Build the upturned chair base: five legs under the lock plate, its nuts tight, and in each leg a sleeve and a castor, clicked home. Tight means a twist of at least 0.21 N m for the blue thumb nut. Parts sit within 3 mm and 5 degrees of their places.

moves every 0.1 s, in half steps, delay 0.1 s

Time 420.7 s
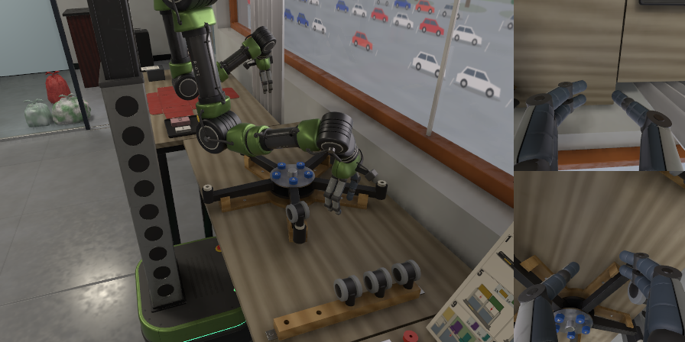C530 R553644458499600500429499430058t500462645i512537646m488537646e472605495 L508626656509599508479494598036t500527645i512474646m488473647e431606610

R481516340498542500500
R481516342498542500500
R480516345498542498500
R481514356498538498500
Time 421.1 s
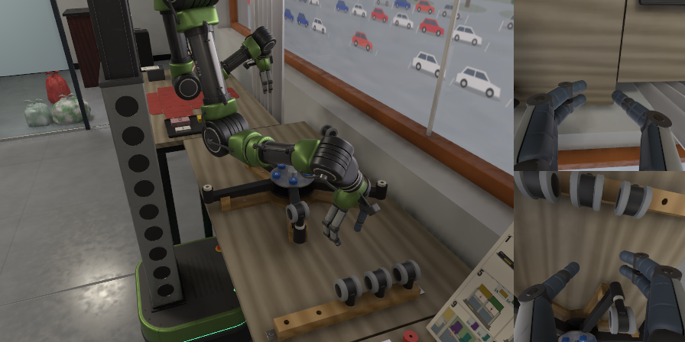C530 R550647430499600500413499450058t500462645i512537646m488537646e478603485 L508626655509599508479494598036t500527645i512474646m488473647e431606610

R485510383498532498500
R489506413498522500500
R493504450498514500500
hold
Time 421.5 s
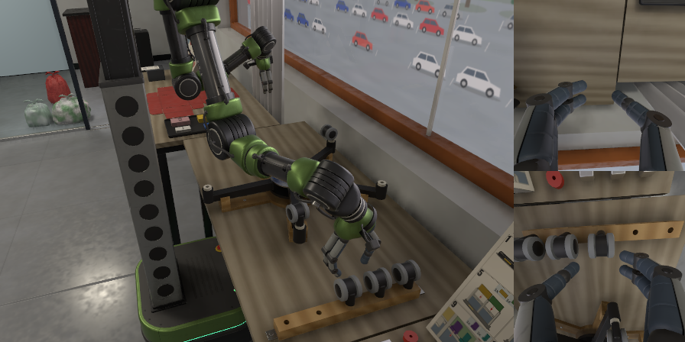C530 R548650409500600500405500469058t500462645i512537646m488537646e481599474 L508626655509599508479494598036t500527645i512474646m488473647e431606610

R499498496
R500496502500500500500
hold
hold
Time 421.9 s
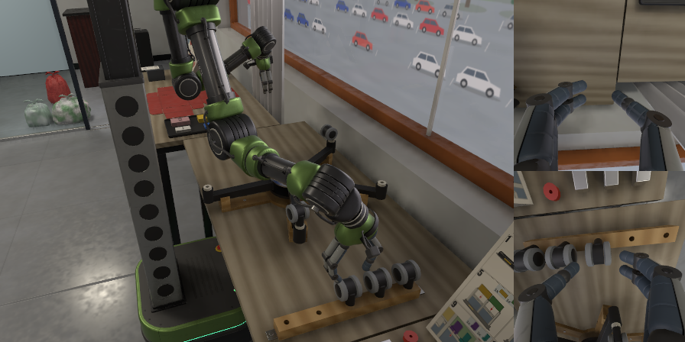C530 R547650406500600500404500471058t500462645i512537646m488537646e482598472 L508626655509599508479494598036t500527645i512474646m488473647e431606610

R498516502
R496534501
R495556503
R495568503
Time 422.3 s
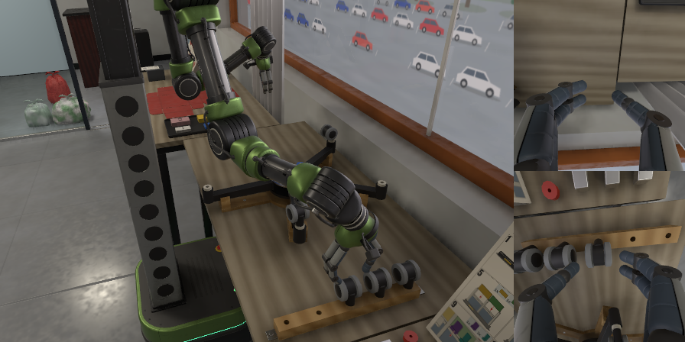C530 R547652406500600500404500471058t500462645i512537646m488537646e482598472 L508626655509599508479494598036t500527645i512474646m488473647e431606610

R495564503
R498550502
R498528502
R498512502
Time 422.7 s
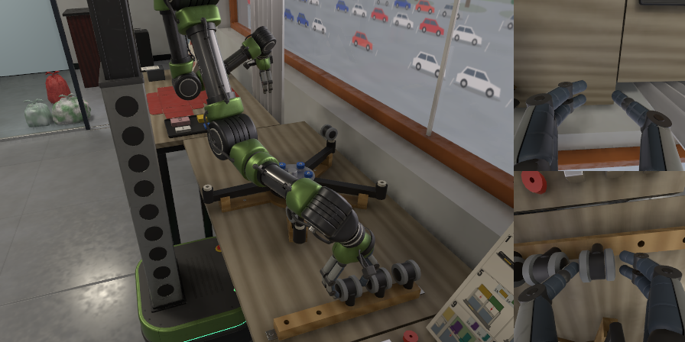C530 R547663406500600500404500471058t500462645i512537646m488537646e482598472 L508626655509599508479494598036t500527645i512474646m488473647e431606610

hold
hold
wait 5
Rt500505500i500495500m500495500
hold
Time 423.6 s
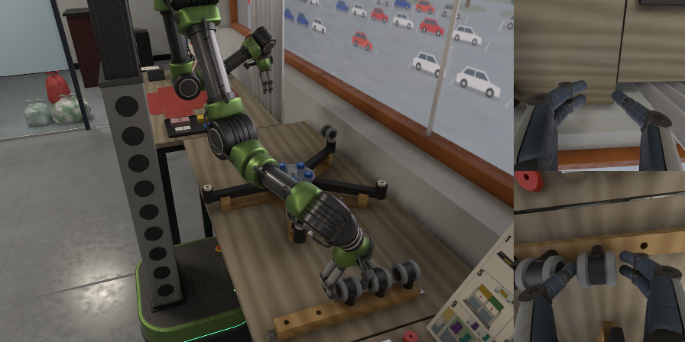C530 R547665406500600500404500471058t500462645i512537646m488537646e482598472 L508626655509599508479494598036t500527645i512474646m488473647e431606610

Rt500505500i500495500m500495500
Rt500505500i500495500m500495500
Rt500505500i500495500m500495500
R498498502t500499500i500495500m500495500
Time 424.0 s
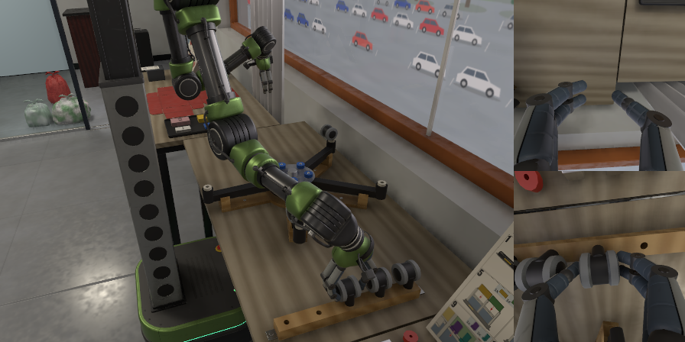C530 R547665406500600500404500471046t500468645i512531647m488531647e482598472 L508626655509599508479494598036t500527645i512474646m488473647e431606610

Rt500507499i500495499m500495499
Rt500522493i500485496m500484496
Rt500536485i500475492m500475492
Rt500538483i500472490m500472490
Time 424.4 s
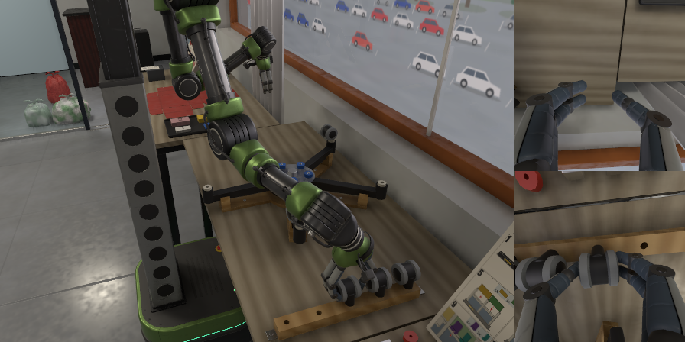C530 R547665406500600500404500471043t500469645i512529646m488529647e482598472 L508626655509599508479494598036t500527645i512474646m488473647e431606610

R498490502i500470489m500470489
R498480502
R498464502
R498448502
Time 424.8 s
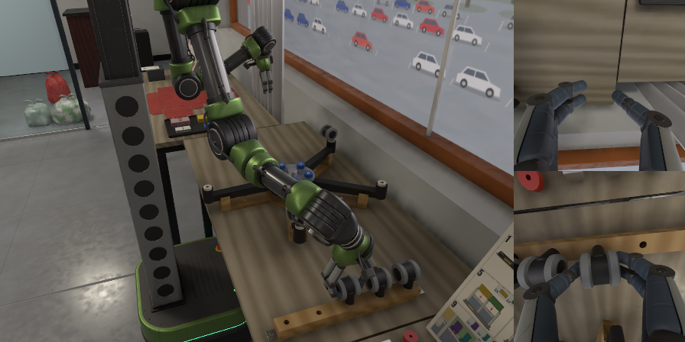C530 R547664407500600500404500471042t500471644i512529646m488529646e482598472 L508626655509599508479494598036t500527645i512474646m488473647e431606610

R498444502
R498448500
R498464500
hold
